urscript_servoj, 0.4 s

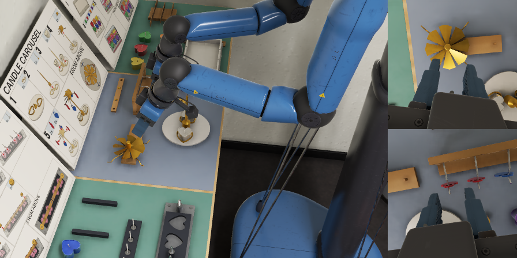R joints -22 8 83 -6 -76 23, 522 -62 909, 28 1 -96, -1 -100 -1, 34. L joints -10 0 99 2 -74 -6, 521 136 953, 40 -10 -91, -26 -97 -1, 34. Torso joints 845. Base. Camera 296 1131 1954, 6 -71 -70, -99 -12 3
servoj([-0.3831, 0.1424, 1.4470, -0.1034, -1.3180, 0.4045]) # right
rq_move(163) # right
servoj([-0.1664, -0.0072, 1.7279, 0.0293, -1.2917, -0.0998]) # left
rq_move(162) # left
set_torso([0.845])
set_base([0.000, 0.000, 0.0000])

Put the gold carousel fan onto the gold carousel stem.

servoj([-0.3949, 0.1786, 1.3848, -0.1075, -1.3214, 0.4063]) # right
servoj([-0.1661, 0.0067, 1.7011, -0.0054, -1.2580, 0.0013]) # left
rq_move(179) # left
set_base([0.000, 0.000, 0.0002])
